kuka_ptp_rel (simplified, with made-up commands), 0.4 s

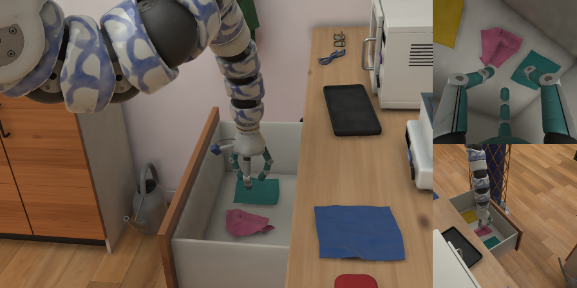R joints 14 38 -37 -16 39 -12 -18, 677 79 772, -1 0 -100, 73 69 0, 44, tips 0 -30 147, 26 15 147, -26 15 147. Torso joints 604. Camera -8 -840 1557, 47 73 -50, 81 -58 -8

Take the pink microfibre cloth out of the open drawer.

PTP_REL {A1 0.32, A2 -0.26, A3 0.00, A4 0.03, A5 -0.93, A6 0.23, A7 0.66}
GRIP(44.0)
SET_torso({t1 3.6})
